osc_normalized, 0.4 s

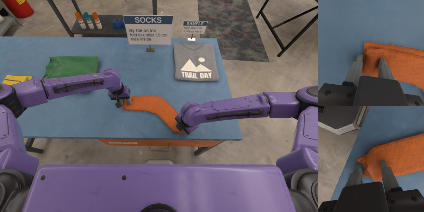R 336 -117 855, 7 5 -100, 79 60 8, 42. L 483 188 856, 1 -8 -100, 5 -100 8, 36. Base. Head 0 63. Camera 112 0 1537, 45 0 -89, 0 -100 0

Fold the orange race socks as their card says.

[0.040, 0.026, 0.001, -0.002, 0.004, 0.000, 0.43, 0.002, -0.040, -0.003, 0.003, -0.001, -0.001, 0.46, 0.000, 0.000, 0.000, 0.000, 0.000]
